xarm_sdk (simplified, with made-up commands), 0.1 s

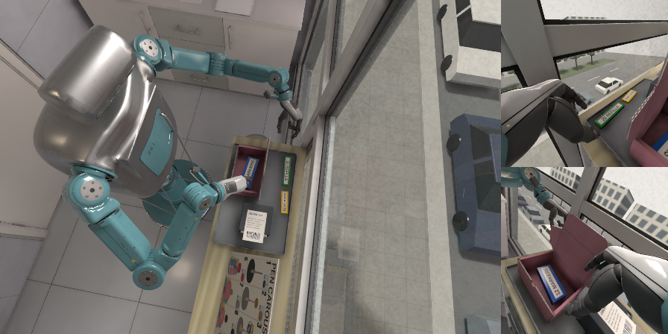R 441 -83 179, -1 30 -95, 91 39 11, 52, tips 15 1 124, 15 92 125, 6 43 74. L 596 179 125, -10 -59 -80, -95 29 -10, 28, tips 15 -17 124, 15 -76 125, 6 -43 74. Base. Camera 513 -334 1082, -4 33 -94, 98 18 3
right.set_servo_cartesian([441.1, -83.2, 178.5, 173.3, -16.1, 114.9])
right.set_gripper_position(457)
right.move_thumb(14.8, 1.3, 124.3)
right.move_index(14.9, 92.3, 125.3)
right.move_middle(6.3, 43.5, 73.9)
left.set_servo_cartesian([596.0, 179.4, 124.7, -172.9, -36.2, -111.0])
left.set_gripper_position(244)
left.move_thumb(15.4, -17.2, 124.2)
left.move_index(15.4, -76.1, 125.2)
left.move_middle(6.2, -43.4, 74.4)
base.move(0.0, 0.0, 0.0)

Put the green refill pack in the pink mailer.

right.set_servo_cartesian([453.0, -125.7, 200.6, 169.9, -15.2, 123.8])
right.set_gripper_position(464)
right.move_thumb(14.9, 0.4, 124.3)
right.move_index(14.9, 91.8, 125.2)
right.move_middle(6.3, 43.6, 73.7)
left.set_servo_cartesian([611.2, 144.1, 96.5, -175.4, -41.0, -108.4])
left.move_thumb(15.5, -16.7, 124.3)
left.move_index(15.4, -76.4, 125.6)
left.move_middle(6.2, -43.5, 75.1)
base.move(-0.1, -0.2, 0.0)
